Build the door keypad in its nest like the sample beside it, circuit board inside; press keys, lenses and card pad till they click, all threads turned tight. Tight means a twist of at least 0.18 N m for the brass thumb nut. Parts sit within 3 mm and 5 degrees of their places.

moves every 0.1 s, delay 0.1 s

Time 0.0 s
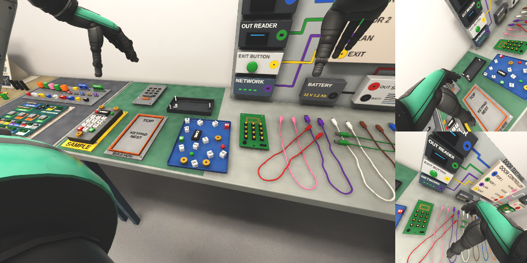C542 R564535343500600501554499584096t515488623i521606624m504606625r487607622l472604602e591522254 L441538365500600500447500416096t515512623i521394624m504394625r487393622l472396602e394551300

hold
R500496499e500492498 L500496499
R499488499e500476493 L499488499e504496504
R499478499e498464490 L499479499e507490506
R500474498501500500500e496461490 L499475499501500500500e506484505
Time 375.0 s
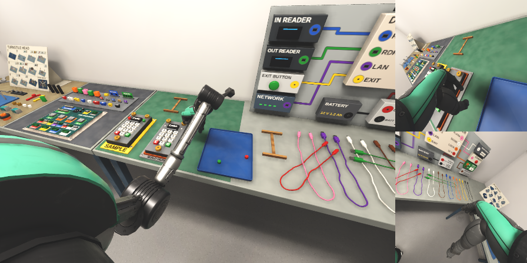C539 R619536232500600500579500561096t515488623i521606624m504606625r487607622l472604602e599540150 L498608384500600503553502415014t515474625i515434626m506456574r490460566l479461560e465597301

L555505469501538500500t500499500i500499500m500500501l500501500e491507491
L556505470501537500500m500500501l500500501
L555504470501537500500
L554504471501537500500r501500500
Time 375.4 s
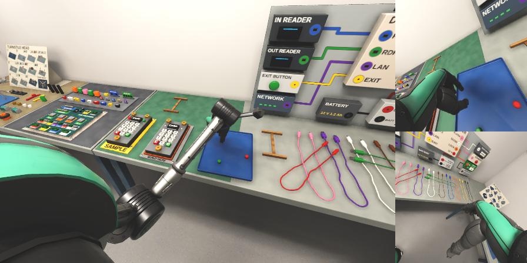C539 R619536232500600500579500561096t515488623i521606624m504606625r487607622l472604602e599540150 L521610371501600504501504400012t515472624i515435625m506457575r489460566l479461560e461600297

L550505473501535500500e499498504
L540507478501528500500e498497506
L528510485500519499500e499498503
L516511492500511499500
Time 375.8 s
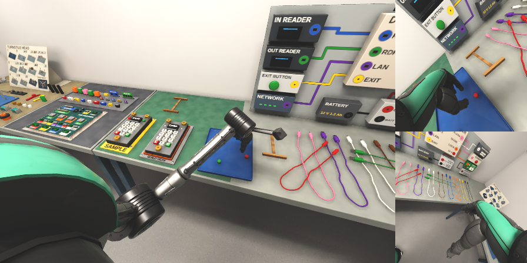C539 R619536232500600500579500561096t515488623i521606624m504606625r487607622l472604602e599540150 L540612360501600505457505410012t515472624i515435625m506457575r490460566l479461560e461600297

L506510498
L501508500
L500505501
hold
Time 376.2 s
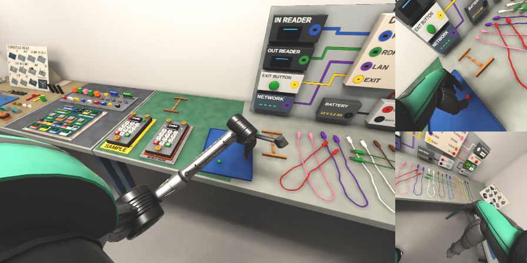C539 R619536232500600500579500561096t515488623i521606624m504606625r487607622l472604602e599540150 L543616359502600505451506413012t515472624i515435625m506457575r490460566l479461560e461600297

hold
hold
L499507500
L499514501
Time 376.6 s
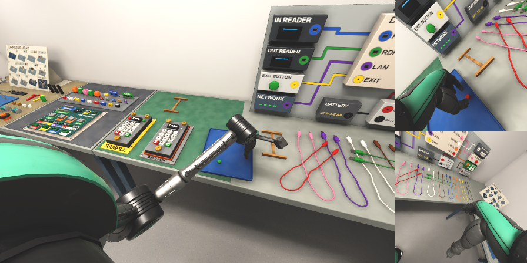C539 R619536232500600500579500561096t515488623i521606624m504606625r487607622l472604602e599540150 L543617359503600505451506413012t515472624i515435625m506457575r490460566l479461560e461600296

L499517501
L500514500t500497500i500502500
L500509500t500495500i500504500
Li500504500
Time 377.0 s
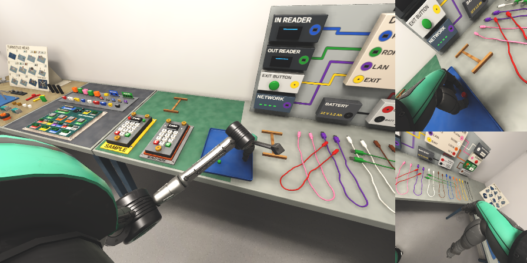C539 R619536232500600500579500561096t515488623i521606624m504606625r487607622l472604602e599540149 L543623359503600505451506413010t515471624i516436625m506457575r490460566l479461560e459601295

Lt500495500i500505500
Lt500494500i500505500
Lt500494500i500505500
Lt500493499i500505500
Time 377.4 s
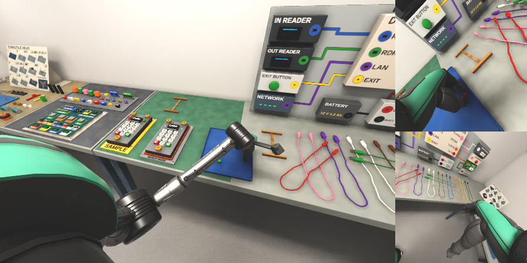C539 R619536232500600500579500561096t515488623i521606624m504606625r487607622l472604602e599540150 L543623360503600505451506413006t515470625i516441626m506457575r490460566l479461560e460601295

Lt500491499i500505500
Lt501492498i501504499m500500499l500500499
Lt501487496i501509496m500500497r500500498l500500498
Lt502482494i503513494r500500497l501500497
